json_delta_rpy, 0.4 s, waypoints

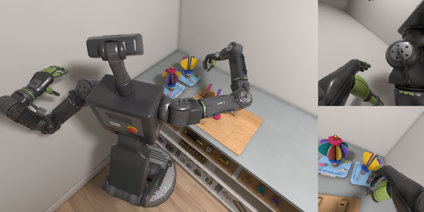R 546 -285 186, -10 13 -99, 67 74 3, 11, tips 15 34 124, 24 60 125, 6 60 126, -10 40 66, -22 39 60. L 10 343 374, 69 14 -71, -73 17 -66, 96, tips 15 12 123, 21 -106 124, 4 -106 125, -13 -107 122, -28 -104 102. Base. Camera -345 -292 879, 57 23 -79, 33 -94 -4

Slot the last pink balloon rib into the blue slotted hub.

{"right": {"position": {"x": -50.2, "y": -46.7, "z": -33.9}, "rotation": {"roll": -0.1, "pitch": 1.9, "yaw": 16.1}, "index": {"index_x": 0.0, "index_y": 0.1, "index_z": 0.0}, "middle": {"middle_x": 0.0, "middle_y": -0.1, "middle_z": 0.0}, "little": {"little_x": 0.2, "little_y": 0.0, "little_z": 0.1}}, "left": {"position": {"x": -0.2, "y": -0.3, "z": -0.2}}}
